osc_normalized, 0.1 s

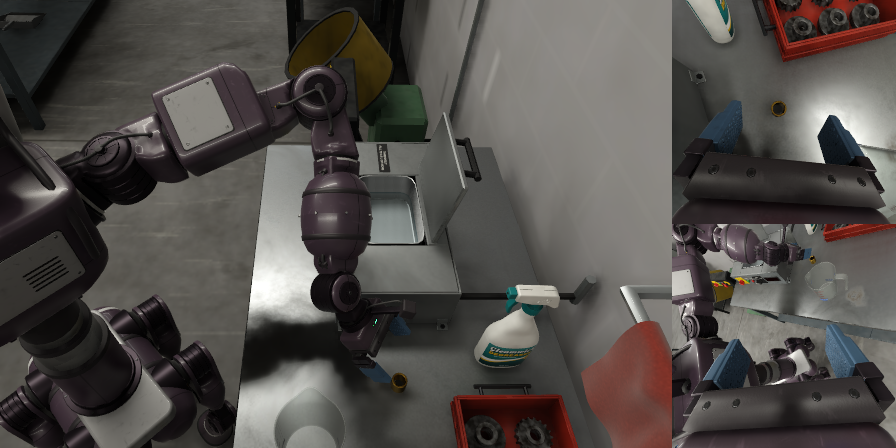R 495 -85 484, 0 81 -59, 86 -29 -41, 94. L 613 417 128, 65 21 -73, 32 -95 1, 94. Camera 790 53 962, -43 48 -77, 72 69 3

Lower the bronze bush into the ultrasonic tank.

[0.000, 0.000, 0.000, 0.000, 0.000, 0.000, -1.00, 0.025, 0.010, -0.051, 0.000, 0.000, 0.000, -0.23]
